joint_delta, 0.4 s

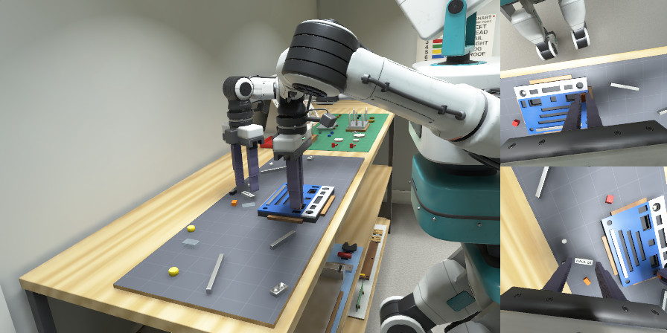R joints 92 10 -83 62 89 -98 1, 555 -50 48, 0 0 -100, -78 63 0, 58. L joints 118 24 -111 107 -67 75 -114, 400 71 54, -1 0 -100, 16 99 0, 11. Torso joints 227. Base. Camera 258 874 408, 28 -91 -31, -96 -27 -8

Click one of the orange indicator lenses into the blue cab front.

R493504499509496506503500 L492499493506484489503489 B500500500
